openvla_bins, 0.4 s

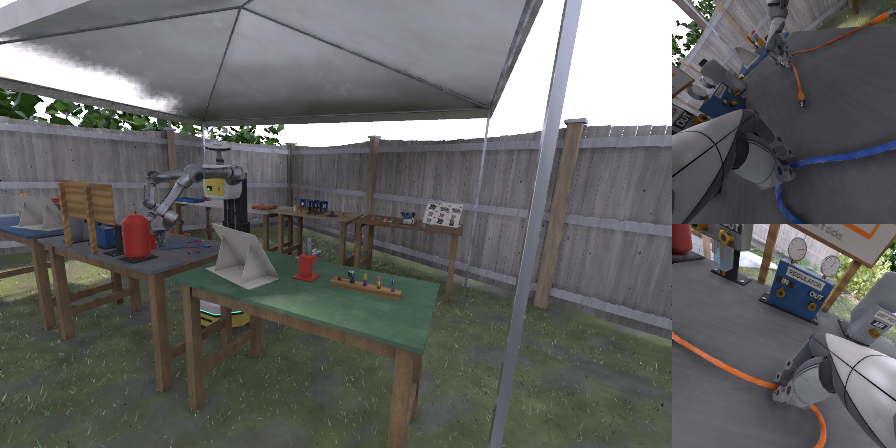R -1505 90 2229, 13 99 9, -57 15 -81, 0, tips 17 41 136, 26 54 136, 7 57 136, -11 47 60. L -1226 140 1974, -9 99 13, 93 13 -35, 1, tips 16 -38 136, 27 -55 136, 6 -55 136, -11 -47 60. Base. Camera 586, 4 -98 -19

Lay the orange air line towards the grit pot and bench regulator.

128 128 128 128 128 128 0 128 128 128 128 128 128 128 128 128 128 128 128 128 134 129 125 127 130 0 128 128 128 128 128 128 128 128 128 128 128 128 128 128 128
